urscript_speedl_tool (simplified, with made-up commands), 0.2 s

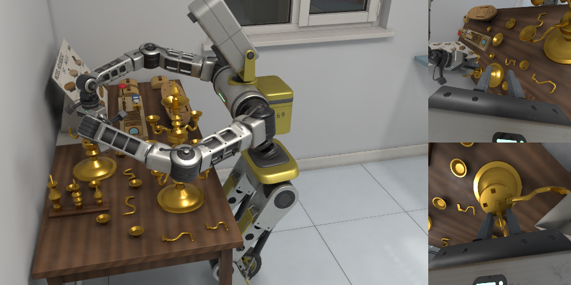R -466 812 1495, 0 100 0, -84 -1 54, 28. L -336 707 1272, 9 61 79, 40 70 -59, 33. Base. Camera 1743, 0 50 87, 100 1 0

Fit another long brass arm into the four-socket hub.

right: speedl(in_tool([0.000, 0.001, -0.019, 0.00, 0.00, 0.00]), a=5)
right: rq_move(190)
left: speedl(in_tool([-0.009, 0.030, 0.011, 0.01, -0.01, -0.12]), a=5)
left: rq_move(178)
set_base([0.000, 0.000, 0.00])
